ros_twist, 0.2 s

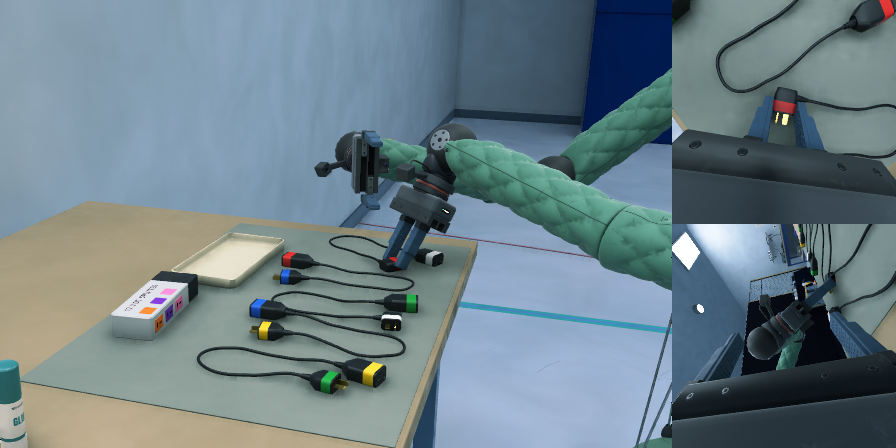R 768 387 120, -47 88 0, 0 0 -100, 110. L 678 548 19, 33 38 -86, 76 -65 0, 27. Camera 370 1745 458, 31 -90 -29, -94 -34 2

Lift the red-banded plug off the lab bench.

right_twist: {linear: {x: 0.001, y: 0.001, z: -0.001}, angular: {x: 0.00, y: 0.00, z: 0.00}}
right_gripper: {position: 0.070}
left_twist: {linear: {x: 0.006, y: -0.005, z: 0.108}, angular: {x: -0.01, y: 0.00, z: -0.05}}
left_gripper: {position: 0.000}
